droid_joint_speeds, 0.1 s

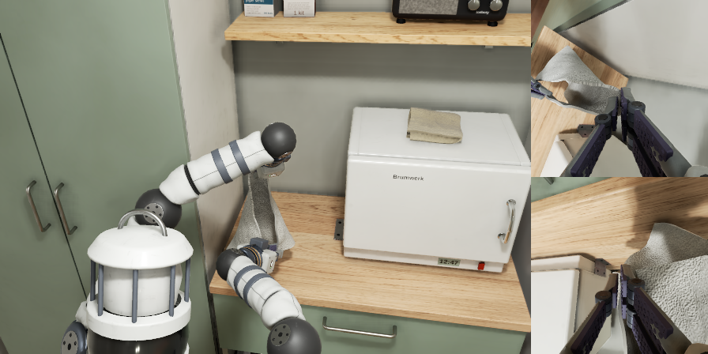R joints 136 -19 76 70 -118 -58 83, 516 245 964, 77 35 -53, -41 91 0, 3. L joints 163 8 47 45 -81 -107 -10, 516 303 1182, 24 67 -71, 24 66 71, 3. Torso joints 387. Camera -68 -513 1798, 50 68 -53, 79 -62 -4

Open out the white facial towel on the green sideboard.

[0.04, -0.01, -0.04, -0.07, 0.02, 0.04, -0.22, 1.00, 0.01, 0.04, -0.01, 0.10, -0.05, 0.14, 0.01, 0.95, 0.000]
